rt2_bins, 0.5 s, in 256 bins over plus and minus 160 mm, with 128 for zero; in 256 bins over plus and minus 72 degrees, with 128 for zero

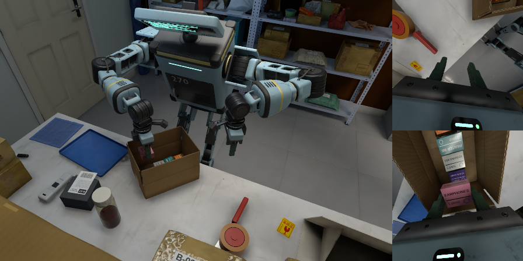R 538 -2 960, 2 -1 -100, 64 77 0, 59. L 422 324 1011, 0 0 -100, -87 -49 0, 50. Base. Camera 1123 463 1729, -69 -28 -67, -40 92 2

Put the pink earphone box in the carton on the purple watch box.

0 129 128 48 128 128 128 122 128 128 128 128 128 128 139 128 128 128
